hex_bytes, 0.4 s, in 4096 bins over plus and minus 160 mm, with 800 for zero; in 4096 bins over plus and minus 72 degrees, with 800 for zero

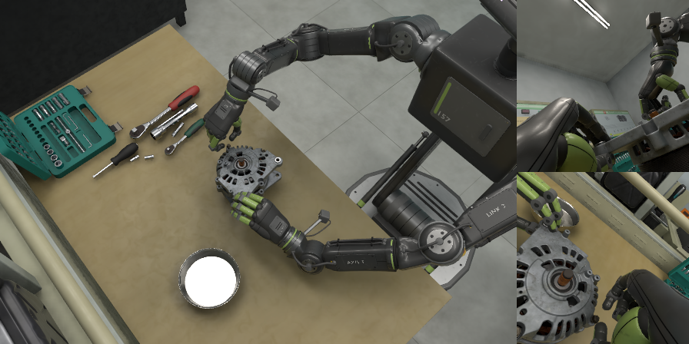R -92 1105 679, 1 100 -5, -72 -3 -69, 8, tips 17 30 106, 18 64 108, 7 43 74, -9 41 66, -21 39 59. L -50 1099 517, -76 30 57, 29 95 -12, 10, tips 14 -32 124, 18 -56 124, 4 -58 124, -12 -54 121, -28 -56 109. Camera 1968, -1 88 47, 100 1 0

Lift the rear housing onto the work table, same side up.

8097FE7FB80F7B596CEA780080080080080080080080080080080080080080080080084A80D8037E083EFF0800800800800800800800800800800800800800800800
